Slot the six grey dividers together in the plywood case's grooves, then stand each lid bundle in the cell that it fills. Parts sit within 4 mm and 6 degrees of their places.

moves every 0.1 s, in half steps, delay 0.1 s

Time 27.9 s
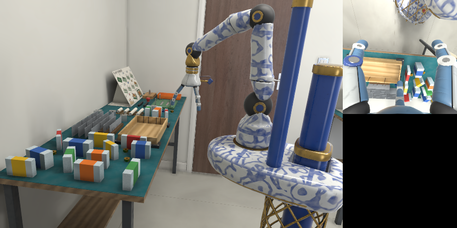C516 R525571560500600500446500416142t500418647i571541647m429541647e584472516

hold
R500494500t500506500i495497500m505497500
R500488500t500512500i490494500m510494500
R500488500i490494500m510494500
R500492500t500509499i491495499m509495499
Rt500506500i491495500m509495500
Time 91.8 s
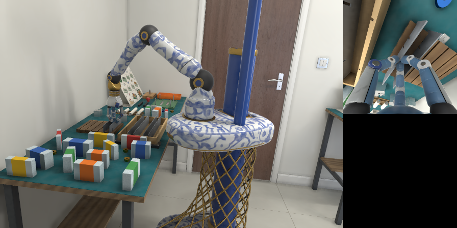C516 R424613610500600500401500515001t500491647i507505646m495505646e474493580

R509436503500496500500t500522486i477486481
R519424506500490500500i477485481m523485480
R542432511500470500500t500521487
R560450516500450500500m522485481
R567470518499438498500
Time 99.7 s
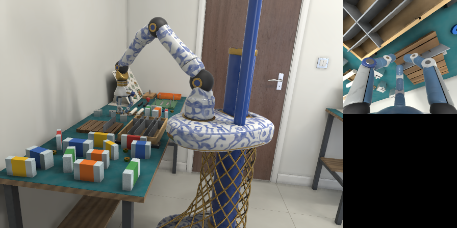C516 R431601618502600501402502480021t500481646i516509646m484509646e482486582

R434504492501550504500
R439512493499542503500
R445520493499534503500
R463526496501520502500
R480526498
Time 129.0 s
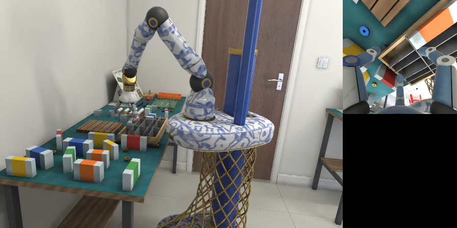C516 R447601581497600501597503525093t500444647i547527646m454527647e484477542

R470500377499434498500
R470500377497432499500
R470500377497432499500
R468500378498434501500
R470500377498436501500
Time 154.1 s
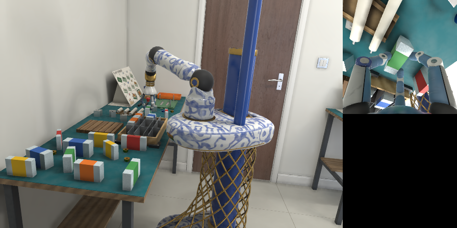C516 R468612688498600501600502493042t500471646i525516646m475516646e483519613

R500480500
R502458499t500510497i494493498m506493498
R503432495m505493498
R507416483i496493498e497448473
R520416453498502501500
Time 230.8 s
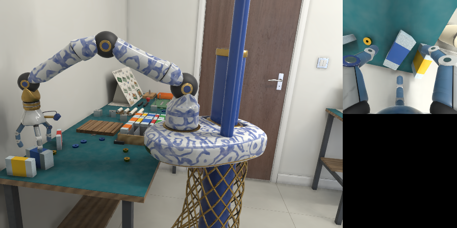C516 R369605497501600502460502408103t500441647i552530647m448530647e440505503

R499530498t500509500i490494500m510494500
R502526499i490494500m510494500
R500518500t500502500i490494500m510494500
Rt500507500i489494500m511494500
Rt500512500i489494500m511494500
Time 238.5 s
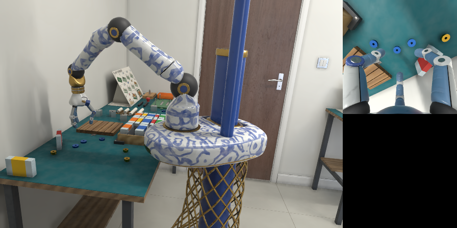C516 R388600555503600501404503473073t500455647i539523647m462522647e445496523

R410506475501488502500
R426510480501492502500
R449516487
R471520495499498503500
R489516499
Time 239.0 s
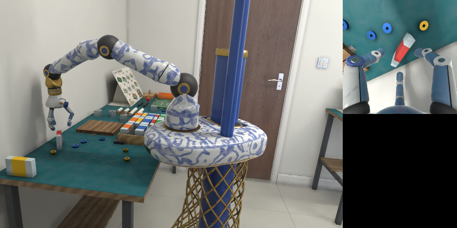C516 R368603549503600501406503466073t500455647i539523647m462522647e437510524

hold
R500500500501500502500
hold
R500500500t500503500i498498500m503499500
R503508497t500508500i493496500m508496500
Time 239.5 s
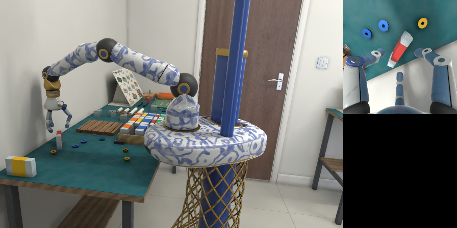C516 R367604549502600501406502465073t500455647i539523647m462522647e437511524

R504516494500502500500t500512500i490494500m511494500
R503524495t500512500i489494500m511493500
R501530497t500512500i489494500m511493500
R502526499t500512500i489494500m511493500
R500518500t500512500i489494500m512493500
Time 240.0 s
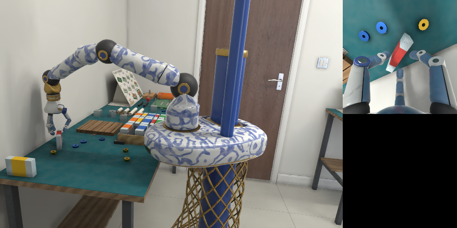C516 R368609548502600501406502466046t500469647i528516647m474515647e437513523

R500508500t500512500i489494500m510494500
Rt500503500i495497500m503498500
Rt500499499i495496499m500499499
Rt500505497i496496497m506495496
Rt500510496i493494496m511493495
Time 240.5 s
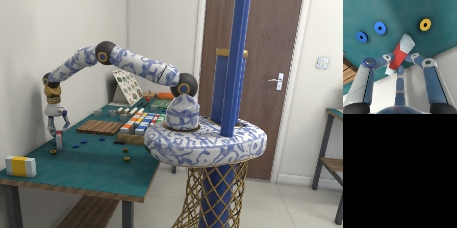C516 R368611548502600501406502466026t500478648i517511648m482511648e436514524

R500496500t500512496m510493495
R500482500m507494497
R503462501t500509497i494495497m506493497
R504438501i494494496
R511422503500502500500m506493496
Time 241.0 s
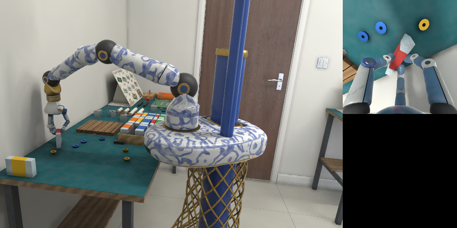C516 R368607548502600501406502466020t500479647i514510646m488510646e438509523

R542420511500504500500
R574428520500508500500t500510496i497495498
R602448527499512498500e558410489
R615470529499514496500
R620488532499516496500m504493497
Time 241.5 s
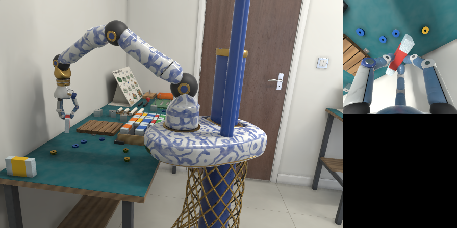C516 R385590553501600501404501472019t500478647i513510645m489510645e451488521

R623494533501518496500
R625498532500518494500
R624500530500518494500m503492497
R623500533501520496500
R622500531501520496500
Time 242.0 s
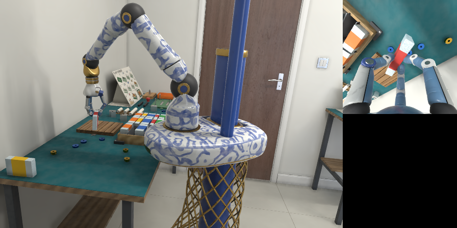C516 R416589561504600500401504488019t500478647i513510645m489510645e466474523

R625500532499520496500
R623500533499520496500i498494499
R623500533501518496500
R620500532500518494500
R613500528501516496500
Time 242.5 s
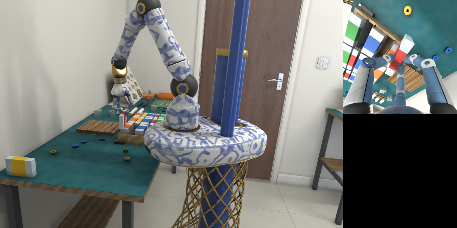C516 R448589570505600499400505505019t500478647i513509646m489510645e480466527

R604500527501512496500
R587502522501508496500
R570506519501506496500t500511496i499494498m502492498
R547514514501504497500
R528516509
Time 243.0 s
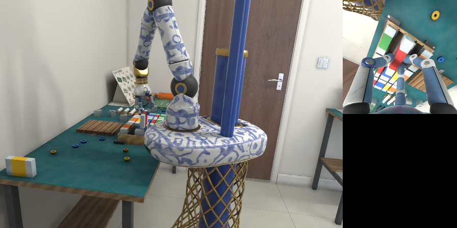C516 R470589576507600499401507513019t500478647i513509646m489510645e487464530

R514512504
hold
hold
R500498500
hold
R500502500501502497500
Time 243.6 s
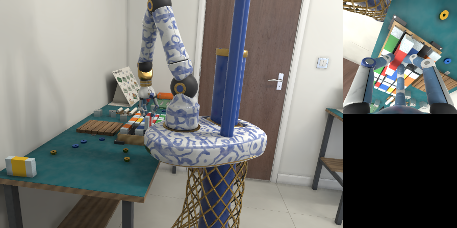C516 R474592577508600499401508514019t500478648i513509646m488509646e487464531

R500506500
R499512498502502499500t500511495i500495499
R500516500
R500518500
R500520500
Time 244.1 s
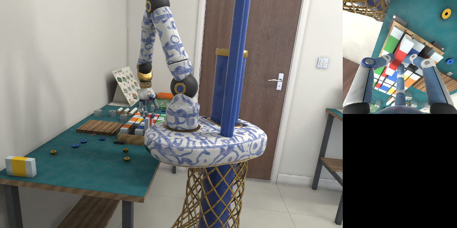C516 R474594577509600500402508516019t500478647i513509646m488509646e484466533

R502522499
R500524500
R500528500
R500532500
R500532500
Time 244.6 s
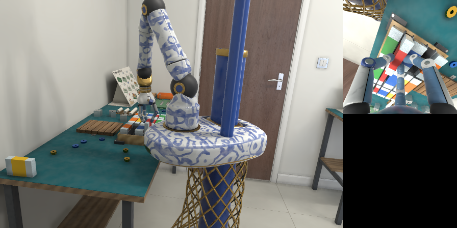C516 R474600577509600500402508516019t500478647i513509646m488509646e480468536

R500528500
R500518500
R499508498
hold
R500500500
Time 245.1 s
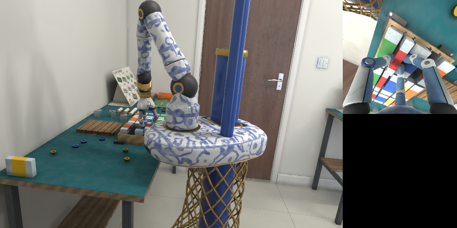C516 R473607577509600500402508516019t500478647i513509646m488509646e477472541

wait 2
R500500500t500509497i500496499m502495498
Rt500503499i500499500m501498500
R498498501t500499500i501500500m499500500
R497492499t500499500i501501500m498500500
R492478494500498500500t500498500i502501500m498501500e502490474
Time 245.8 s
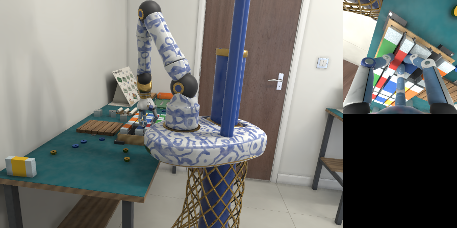C516 R473606577508600500402508516021t500477648i514510646m488510646e477471540

R482466485500496500500t500498500i503501500m497501500
R461470465500490500500t500495499i506503500m493503500
R442482448499484498500t500491499i511505500m487505500
R423492433497476499500t500487499i515507501m483508501
R411496422498470501500t500484500i518509501m482509501
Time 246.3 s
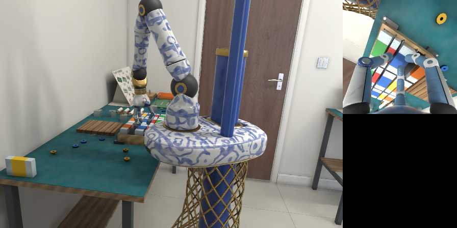C516 R466601570509600501401508509033t500471647i519513646m482513646e477468531

R408500419498466501500t500483500i518509501m482509501
R405500418498462501500t500489500i513507500m487506500
R404500416496460501500
R404500416496456501500
R405500418496454501500
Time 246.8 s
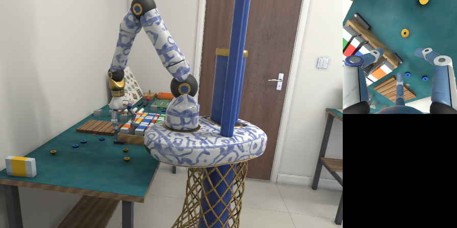C516 R440600547509600502404509474079t500452647i541524647m459524647e470471517

R405500418497454503500
R405500418497454503500
R404500416497452503500
R404500416497450503500
R405500418497450503500
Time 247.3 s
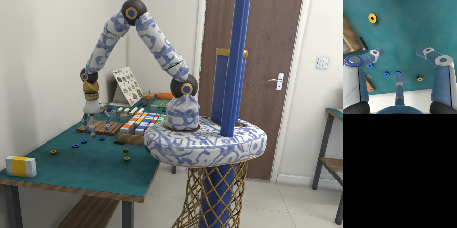C516 R415600524506600504423507436081t500451647i542524647m458524647e462477508

R405500418497452503500e462538468
R404502416497454503500
R404502416497456503500
R405500418497458503500
R403500418497460503500
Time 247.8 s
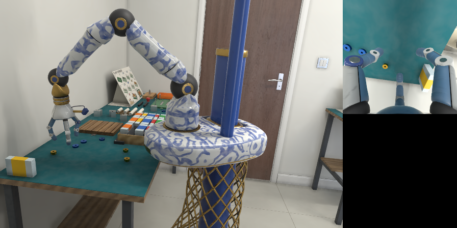C516 R391600502504600504456505410081t500451647i542524647m458524647e451489501

R406500420497464503500
R411500424497470505500
R420502432497474505500
R432508442497480503500
R444514453499486503500
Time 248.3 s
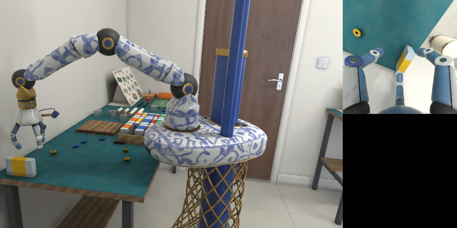C516 R369600481502600503484503401081t500451647i542524647m458524647e440508495

R463520470499492503500
R480522485
R491514497
hold
hold
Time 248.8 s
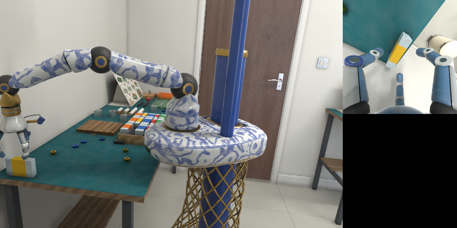C516 R362604476501600502489502401081t500451647i542524647m458524647e437518493

R500500500
R500502500t500503500i498498500m502499500
R501508502t500508500i493496500m507496500
R501514504t500512500i490494500m510494500
R503524503t500512500i490494500m511494500
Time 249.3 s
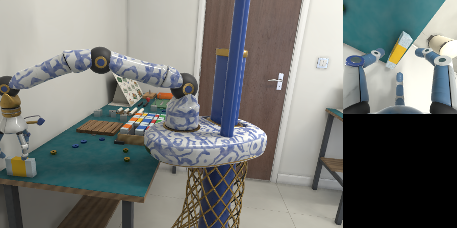C516 R362605476500600502489502401072t500456647i538522647m461522647e437518493

R503530501t500513500i490494500m511494500
R500526500t500513500i489494500m511494500
R498518501t500513500i489494500m511494500
R500508500i489494500m511494500
Rt500501500i495497500m505497500
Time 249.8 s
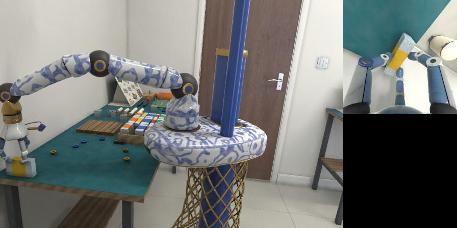C516 R362611476500600502489502401035t500475648i522514647m478514648e436521493

Rt500500499i501500499m505496499
Rt500507497i497497498m504496497
Rt500512496i493495496m507494496
R500498500t500512496i490493496m510493495
R500480500
R501460502m508493496
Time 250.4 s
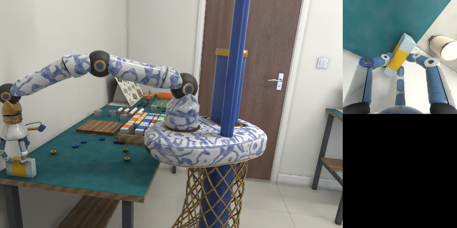C516 R362612476500600502489502401030t500475647i519513646m482513646e436521493

R503436503i495494497m505493496
R510420511
R530418534500510500500
R554428560500520500500i496493498m504493498
R573450581500528500500
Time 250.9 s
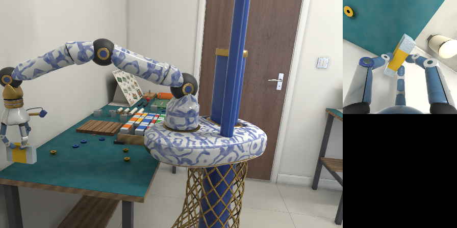C516 R365596479500600502486502401027t500475647i516513645m484513645e440508495

R583472590499534498500e556408528
R587488595501540496500t500511496i496493497m503492497
R587496595501542497500
R587498597501546497500
R587498597501548497500i495494497m506494497
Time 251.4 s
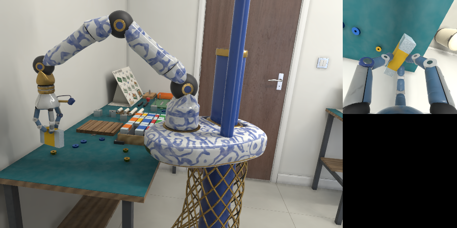C516 R387589505500600501453501412027t500475647i516512645m484512645e457482505

R587500595501550496500
R587500595501552496500
R587500595501554497500
R589498595501554497500
R589498595501552497500
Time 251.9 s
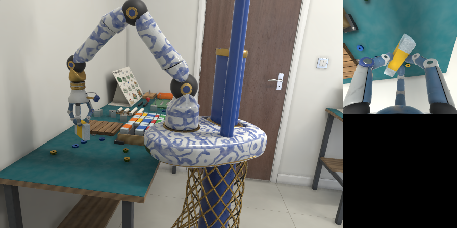C516 R407589527502600501421502438027t500475647i516513645m485513645e466474512

R586500594501552497500
R585500596501550497500
R584500594501548497500
R586500594501544497500
R585498592503540497500
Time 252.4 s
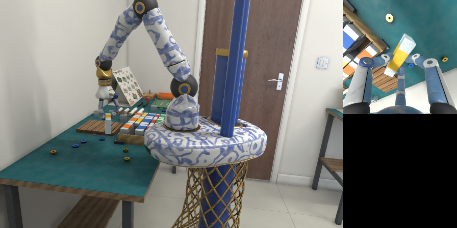C516 R432589555503600499401503484027t500475647i516513645m485513645e476468522

R580498587503536497500
R571500580501530497500m504493497
R561504568501522497500
R550506555501516497500
R535510537501510497500
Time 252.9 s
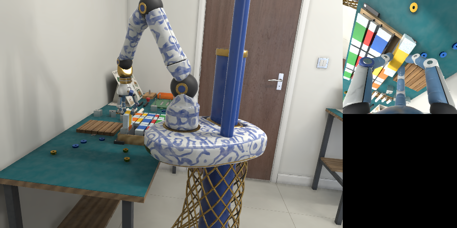C516 R449589575504600499401504510027t500475647i516513645m485513645e478468529

R520514523
R509512509500502500500
hold
hold
hold
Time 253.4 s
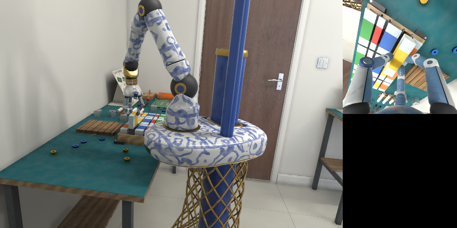C516 R454592580505600499401505515027t500475647i516513645m485513645e477469533

hold
hold
R500502500499500498500
R499506498496500495500e483508499
R499512498e480510503
R498516501m503492497
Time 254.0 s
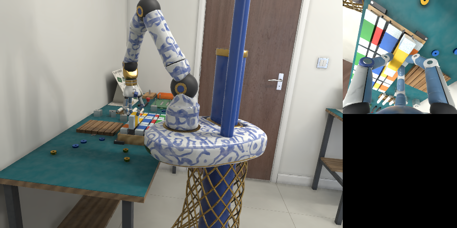C516 R454593580507600497401507515027t500475647i516513645m485513645e475470533

R501518502
R501520502
R500522500m505494497
R499524498
R500528500
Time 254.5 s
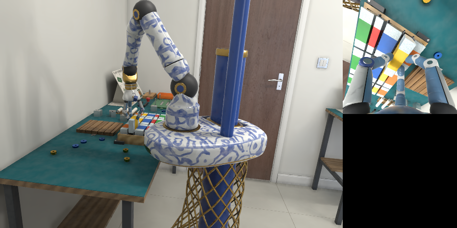C516 R454599580507600497401507515027t500475647i516513645m485513645e471473536

R500532500
R500532500
R502528499
R500520500
R500510500
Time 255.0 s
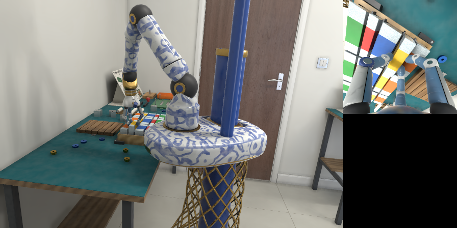C516 R454606580507600497401507515027t500475647i516513645m485513645e468476539

hold
R500500500
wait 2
Rt500510497m504494498
Rt500503498i502498500m498498500
R498498501t500489500i515505502m485505502
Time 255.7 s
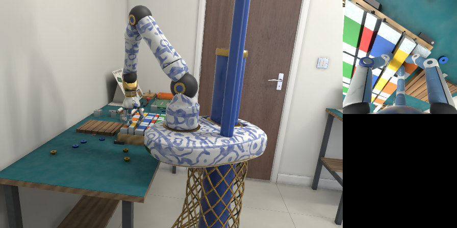C516 R454607580507600497401507515027t500475647i516513645m485513645e467477540

R498492501t500480500i523510502m476510502
R500478500t500479499i524511501m475511501
R502462499t500487499i514507500m484508500
R501444497m493503499
R502428499m499501500
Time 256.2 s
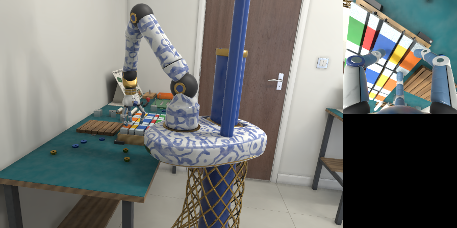C516 R454603580507600498401507515074t500454646i539522647m461523647e470475538

R500418500
R500418500
R500432500
R500448500
R500466500
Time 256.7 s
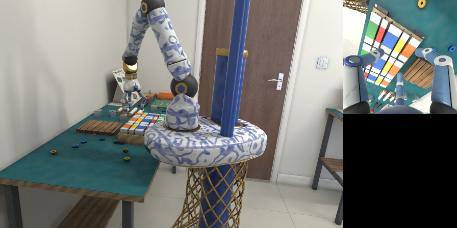C516 R454582580507600498401507515077t500453646i540523647m460523647e483465529

R498480501
hold
hold
hold
hold
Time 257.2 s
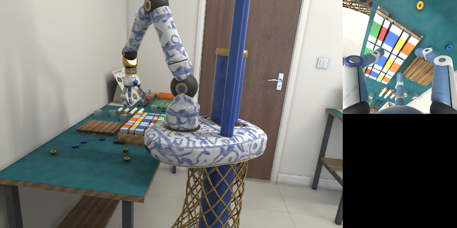C516 R454578580507600498401507515077t500453646i540523647m460523647e484465528

hold
hold
hold
hold
hold
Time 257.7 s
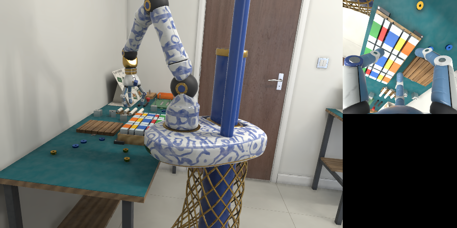C516 R454578580507600498401507515077t500453646i540523647m460523647e484465528

hold
hold
hold
hold
hold
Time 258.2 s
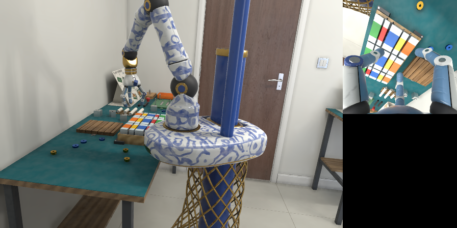C516 R454578580507600498401507515077t500453646i540523647m460523647e484465528

done
